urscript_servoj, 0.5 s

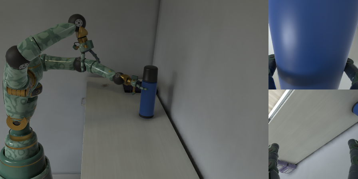R joints -3 132 41 81 -60 100 148, 371 -317 1223, 34 -9 -94, 63 76 16, 83, tips 0 -50 96, 0 49 97. L joints 104 -7 -109 38 -17 -10 38, 662 -137 1069, 83 -56 0, 56 83 0, 65, tips 0 36 97, 0 -40 97. Torso joints 301. Camera 368 -1389 1567, 16 91 -38, 99 -13 9
servoj([-0.0438, 2.3079, 0.7154, 1.4068, -1.0414, 1.7467, 2.5785]) # right
rq_move(0) # right
set_thumb([0.000, -0.050, 0.096]) # right
set_index([0.000, 0.049, 0.097]) # right
servoj([1.8153, -0.1190, -1.9078, 0.6605, -0.3017, -0.1798, 0.6669]) # left
rq_move(55) # left
set_thumb([0.000, 0.036, 0.097]) # left
set_index([0.000, -0.040, 0.097]) # left
set_torso([0.301])

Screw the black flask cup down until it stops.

servoj([1.8119, -0.1166, -1.9019, 0.6606, -0.3078, -0.1787, 0.6672]) # left
rq_move(43) # left
set_thumb([0.000, 0.039, 0.097]) # left
set_index([0.000, -0.043, 0.097]) # left
